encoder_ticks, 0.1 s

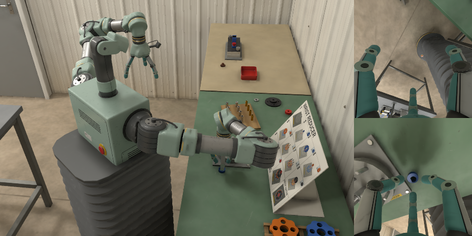R joints 79 53 -98 124 -134 96 63, 390 -236 910, 0 0 -100, -95 31 0, 43, tips 0 -30 147, 25 15 147, -25 14 146. L joints 114 55 -82 125 -110 131 -51, 354 250 1196, 0 0 -100, 22 -97 0, 142, tips 0 82 147, 71 -41 147, -71 -41 147. Torso joints 426. Base. Camera -473 -949 1965, 53 61 -59, 74 -67 -4
2951,2647,935,3464,521,3145,2760,43,0,-30,147,25,15,147,-25,14,146,3348,2675,1118,3467,797,3543,1471,142,0,82,147,71,-41,147,-71,-41,147,426,0,0,2048

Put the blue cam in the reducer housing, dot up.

2933,2644,931,3455,508,3131,2764,43,0,-29,146,26,15,146,-26,15,146,3308,2685,1153,3445,833,3505,1495,134,0,73,147,63,-37,147,-63,-37,147,426,0,0,2048
